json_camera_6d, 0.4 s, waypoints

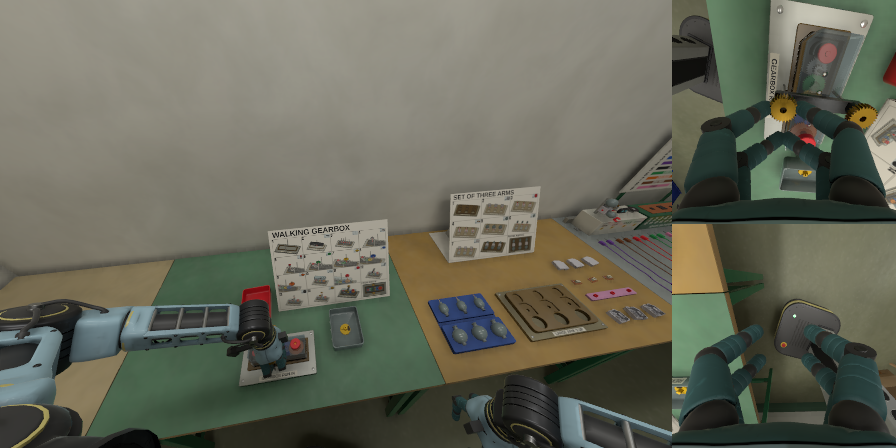R 291 446 480, 0 76 65, 13 65 -75, 41, tips 19 -29 131, 19 28 131, -19 28 131, -19 -29 131. L -164 371 622, 5 75 66, -27 -63 73, 21, tips 19 18 130, 19 -19 131, -19 -6 127, -19 4 126. Base. Camera 780, 0 -76 -66
{"right": {"position": [0.291, 0.446, 0.480], "rotation": [0.992, -0.082, 0.098, 0.128, 0.646, -0.752], "gripper": 0.041, "thumb": [0.019, -0.029, 0.131], "index": [0.019, 0.028, 0.131], "middle": [-0.019, 0.028, 0.131], "ring": [-0.019, -0.029, 0.131]}, "left": {"position": [-0.164, 0.371, 0.622], "rotation": [-0.963, 0.212, -0.167, -0.266, -0.631, 0.729], "gripper": 0.021, "thumb": [0.019, 0.018, 0.130], "index": [0.019, -0.019, 0.131], "middle": [-0.019, -0.006, 0.127], "ring": [-0.019, 0.004, 0.126]}, "base": [0.000, 0.000, 0.000]}

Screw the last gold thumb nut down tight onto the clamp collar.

{"right": {"position": [0.291, 0.446, 0.479], "rotation": [0.992, -0.082, 0.098, 0.128, 0.646, -0.752], "gripper": 0.041, "thumb": [0.019, -0.029, 0.131], "index": [0.019, 0.029, 0.131], "middle": [-0.019, 0.029, 0.131], "ring": [-0.019, -0.029, 0.131]}, "left": {"position": [-0.164, 0.376, 0.615], "rotation": [-0.983, -0.077, 0.167, 0.177, -0.646, 0.743], "gripper": 0.006, "thumb": [0.019, -0.013, 0.114], "index": [0.019, 0.023, 0.101], "middle": [-0.019, 0.024, 0.104], "ring": [-0.019, -0.024, 0.104]}, "base": [0.000, 0.000, 0.000]}
